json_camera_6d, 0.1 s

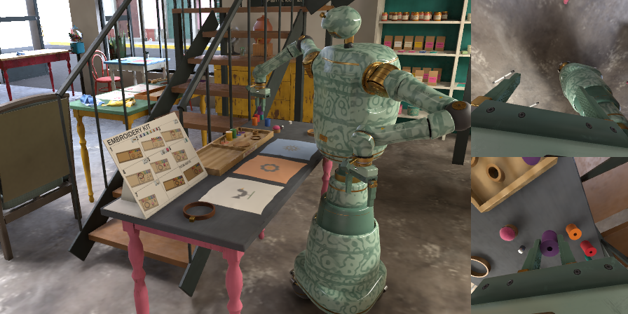R 143 -279 2381, 2 93 36, -74 -23 63, 31. L 429 135 1431, 2 94 35, -37 -31 88, 110. Base. Camera 1520, -2 -94 -35
{"right": {"position": [0.143, -0.279, 2.381], "rotation": [-0.673, 0.280, -0.684, -0.739, -0.227, 0.634], "gripper": 0.031}, "left": {"position": [0.429, 0.135, 1.431], "rotation": [-0.930, 0.142, -0.338, -0.366, -0.315, 0.876], "gripper": 0.110}, "base": [0.000, 0.000, 0.000]}

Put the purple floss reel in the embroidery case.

{"right": {"position": [0.111, -0.267, 2.351], "rotation": [-0.613, 0.291, -0.734, -0.789, -0.199, 0.581], "gripper": 0.028}, "left": {"position": [0.429, 0.135, 1.431], "rotation": [-0.930, 0.142, -0.338, -0.366, -0.315, 0.875], "gripper": 0.110}, "base": [0.000, 0.000, 0.000]}
